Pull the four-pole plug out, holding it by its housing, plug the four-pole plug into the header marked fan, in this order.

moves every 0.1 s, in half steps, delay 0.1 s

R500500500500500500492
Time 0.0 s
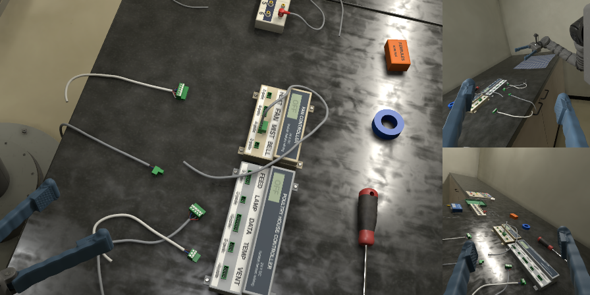C561 R466691326576510565563459433124e358726326 L421670494528507404411538477124e369741549

R506502507501502502500
R515506515500506508484
R527512528500512515500
R536516539500518521476
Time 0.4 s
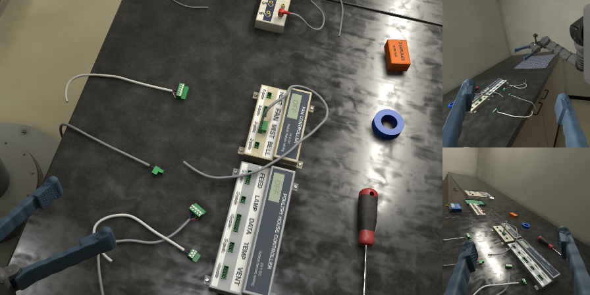C561 R468691327576512563562461432117e358726326 L421670494528507404411538477124e369741549

R545520549501524527500
R554524557501528531492
R560526562502530535500
R561528566502530535492e527488484
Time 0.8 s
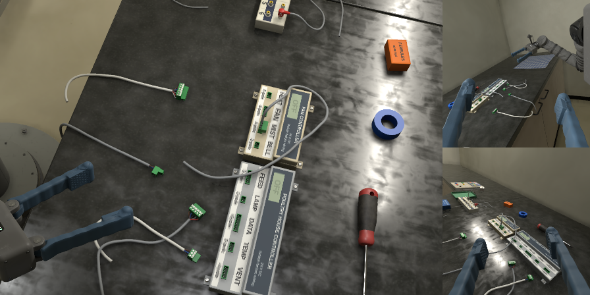C561 R477695337582526551557472423092e359726326 L421670494528507404411538477124e369741549

R561528566502530535500e537482477
R561528566502530535491
R561526566502532535500
R559528566502532535492
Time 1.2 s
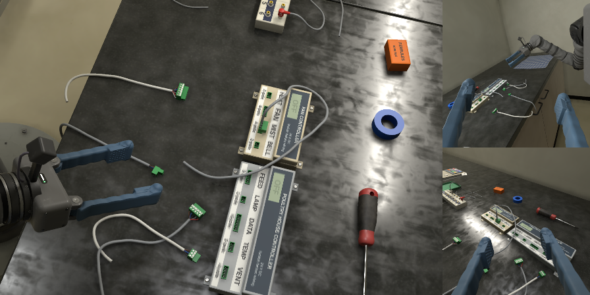C561 R486700346582541539549483415075e364724323 L421670494528507404411538477124e369741549

R558528564502532535500
R558530564502532535492
R558530564502532535500
R558530564502530535492
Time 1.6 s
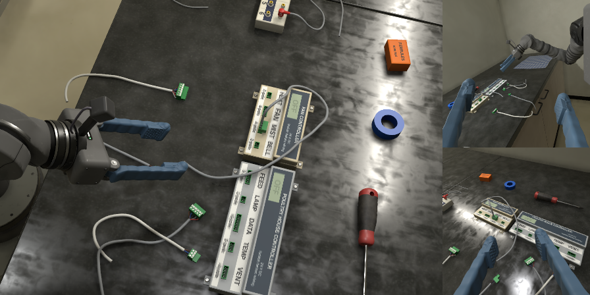C561 R496705358578557526536493407059e377714315 L421670494528507404411538477124e369741549

R552528558501528533500e620394476
R545526549500526529500e606400486
R539524541501522525500e593410496
R537522533501522525492
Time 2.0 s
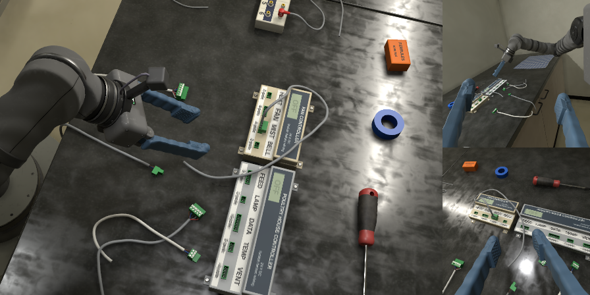C561 R505709368570570514522498402051e397697311 L421670494528507404411538477124e369741549

R538524537501522525500
R542526544501522527492
R547530555503524530500e618510576
R553532562501526533492e622494583
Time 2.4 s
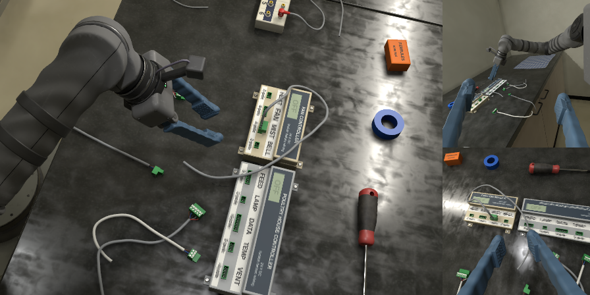C561 R511714373560580506509501400035e413691315 L421670494528507404411538477124e369741549

R556534565502528535500e619476588
R556536565500530535500e613464590
R553538562499530534500e601458591
R552540556499528532500e591456590
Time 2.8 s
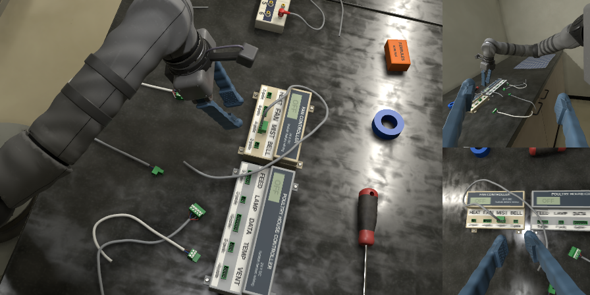C561 R521720384543590499492503400027e432689329 L421670494528507404411538477124e369741549

R545540547500526527500e573460581
R538538537500522523500e555468569
R528534525500514515500e537478548
R519530515e518490528
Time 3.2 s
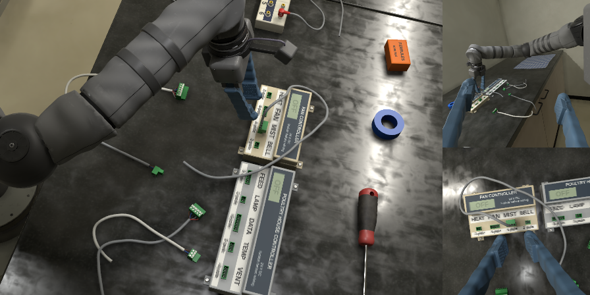C561 R528727391527596494477500403027e446682343 L421670494528507404411538477124e369741549

R512522507501502502500
hold
hold
hold
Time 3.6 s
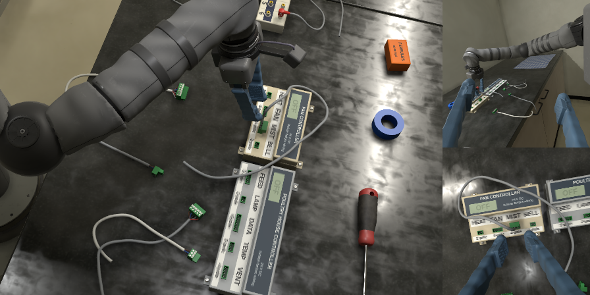C561 R530730393525597493476500403027e448681347 L421670494528507404411538477124e369741549

hold
R506508498
R512518499e503498503
R516530497e504498505
R518538497e504496505
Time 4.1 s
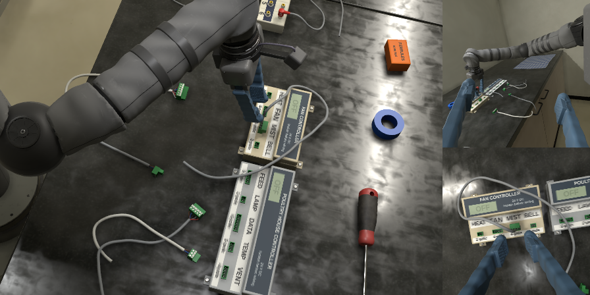C561 R531731393525597493476500403027e449681347 L421670494528507404411538477124e369741549

R516546497e504498505
R514548498e504500505
R512544499e501502504
R510538497e501502504
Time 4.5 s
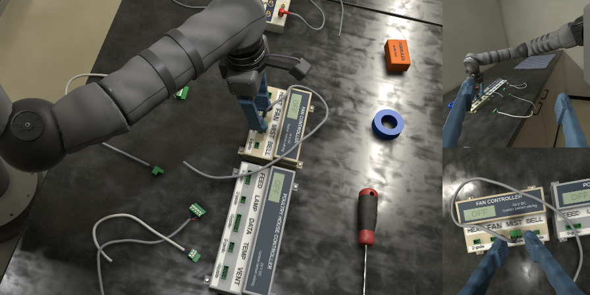C561 R533738392525597493476499403027e449681348 L421670494528507404411538477124e369741549

R508528498
R504520499
hold
hold
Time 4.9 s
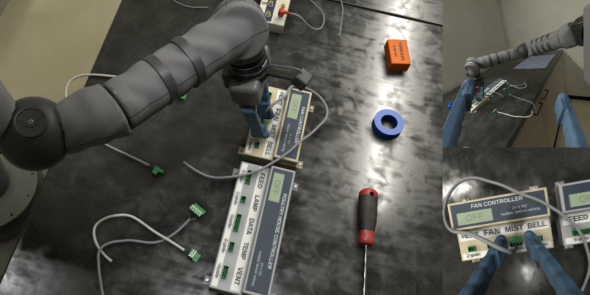C561 R535743392525597493476500403027e450681349 L421670494528507404411538477124e369741549

hold
R500500500500500500473
hold
hold
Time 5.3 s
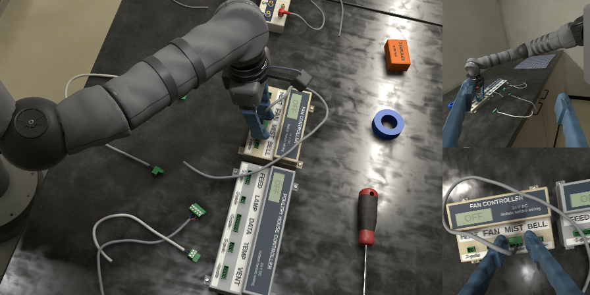C561 R535744392525597493476500403027e449682349 L421670494528507404411538477124e369741549

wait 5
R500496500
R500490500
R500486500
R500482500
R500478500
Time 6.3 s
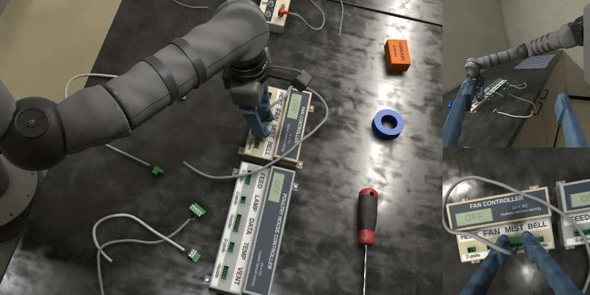C561 R535744392525597493476500403019e450682349 L422670494528507404411538477124e369741549

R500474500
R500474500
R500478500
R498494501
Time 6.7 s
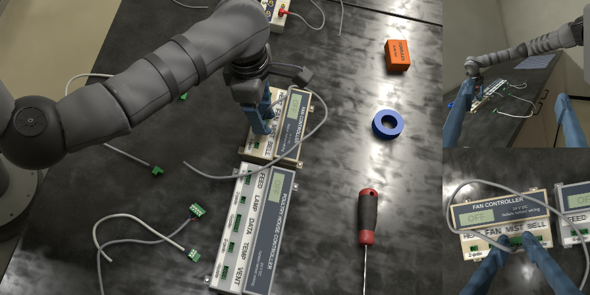C561 R535740392525596494476500403020e450680349 L421670494528507404411538477124e369741549

R498498501
hold
hold
hold
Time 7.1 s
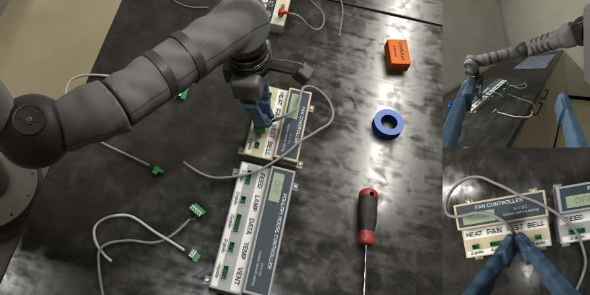C561 R535739392525597493476500403000e450679349 L421670494528507404411538477124e369741549

hold
hold
R500500500
hold
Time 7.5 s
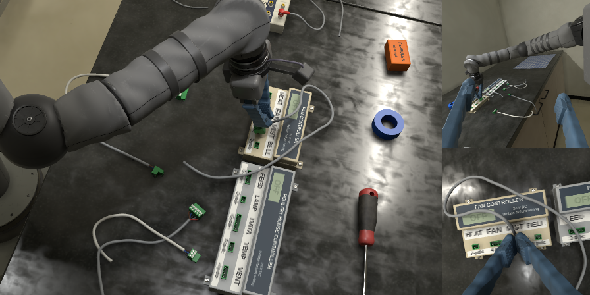C561 R535739392525597493476500403000e450679349 L421670494528507404411538477124e369741549

R500500500500500500527
hold
hold
hold
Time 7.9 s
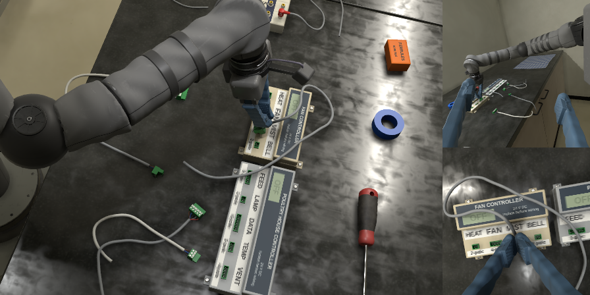C561 R535739392525597493476500403003e450679349 L421670494528507404411538477124e369741549

hold
hold
R500502500499498504500
R502502499498494513500
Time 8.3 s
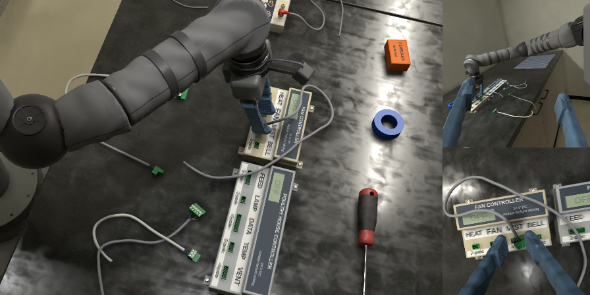C561 R535739392525597493476500403027e450679349 L421670494528507404411538477124e369741549

R504504501494492523500
R506506500492488531500
R506506500492486536500
R508506498492486536500
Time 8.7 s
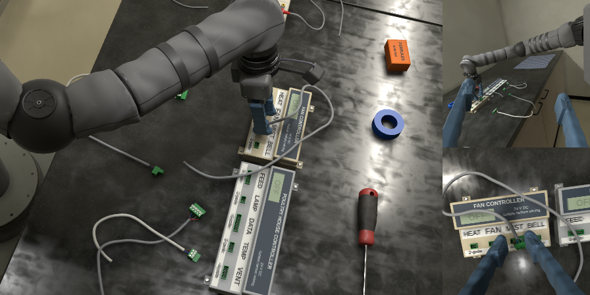C561 R536741392512599492481494402027e455676359 L421670494528507404411538477124e369741549

R506504500491488534500
R506502498492490529500
R502500501493492521500
hold
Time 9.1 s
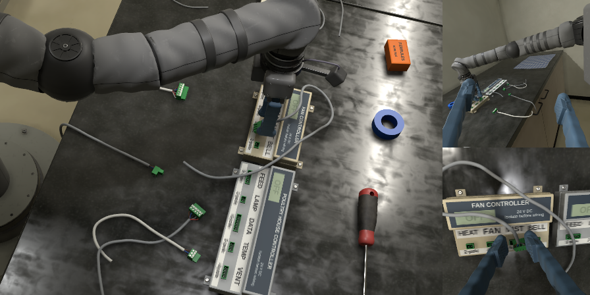C561 R537741392494599488490487401027e461672379 L421670494528507404411538477124e369741549

hold
hold
hold
R499500498500500500500
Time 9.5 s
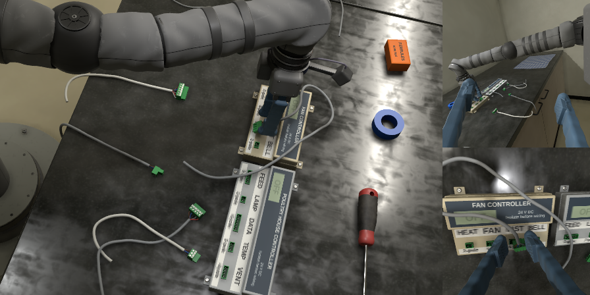C561 R537741392491599486492486401027e461671382 L421670494528507404411538477124e369741549

hold
R499500498502500501500
R499500498503498503500
R499500496503498503500
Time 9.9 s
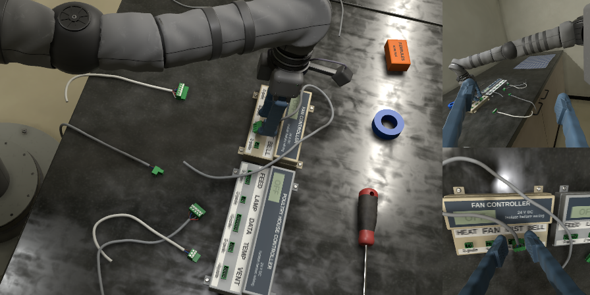C561 R537741391491599487492486401027e461671382 L421670494528507404411538477124e369741549

R499502496503496503500
R499502496503498503500
R498504499505498503500
R498504499505498503500
